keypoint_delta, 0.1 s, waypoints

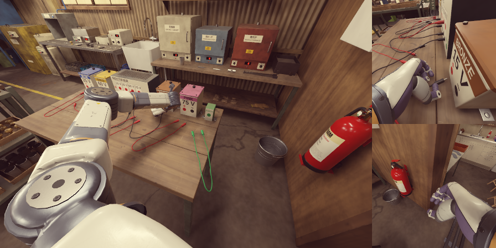R 522 241 107, 4 86 50, 100 0 -9, 22, tips 15 29 124, 21 65 126, 4 65 125, -12 66 122, -28 68 109. L -161 527 718, 4 86 50, 100 0 -8, 11, tips 18 -28 106, 17 -66 108, 6 -44 74, -10 -40 66, -21 -39 60. Base. Head 39 41. Camera 544, 0 66 75, 100 0 0

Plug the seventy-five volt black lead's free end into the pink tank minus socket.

R500500501505500497496499499t500500500i500500500m500500500r500500500l500500500 L500514510504500500496500500t500500500i501500500m500500500r500500500l501500499 B500500500 E501502
